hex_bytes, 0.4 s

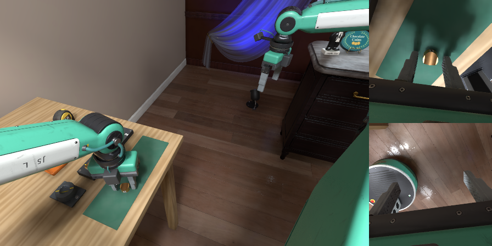R 315 356 627, 0 100 0, 70 0 71, 110. L -179 478 273, 0 100 0, 100 0 7, 42. Camera 502, -1 67 75, 100 1 0

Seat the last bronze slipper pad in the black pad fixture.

800800800800800800000800802807800800800FFF
